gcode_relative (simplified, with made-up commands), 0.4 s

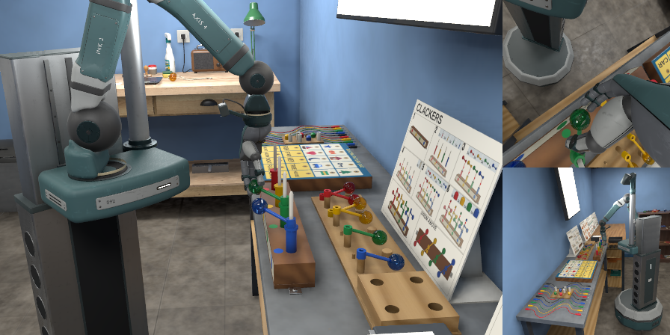R 310 252 139, 54 -26 -80, -72 34 -60, 55, tips 15 12 124, 24 83 126, 6 81 125. Base. Camera 1101 -461 541, -71 63 -32, 67 74 -2

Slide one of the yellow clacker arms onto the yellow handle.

G91 G1 X-1.6 Y0.9 Z2.9 A0.0 B0.0 C0.3 S64.6
M100 (thumb) 0.0 1.8 -0.1
M100 (middle) 0.0 -1.7 0.2
